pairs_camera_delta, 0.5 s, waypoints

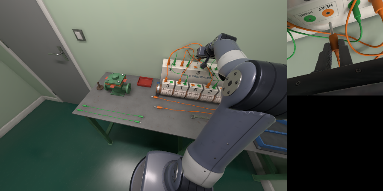R 380 -255 636, 15 -14 98, -98 -15 13, 16. Base. Head 12 48. Camera 1453, 0 -67 -74

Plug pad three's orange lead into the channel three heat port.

position x=-1 y=+11 z=+11 rotation rx=-0.1 ry=-0.1 rz=+0.1 grip=-16 | base forward=+0 left=+0 turn_left=+0.0
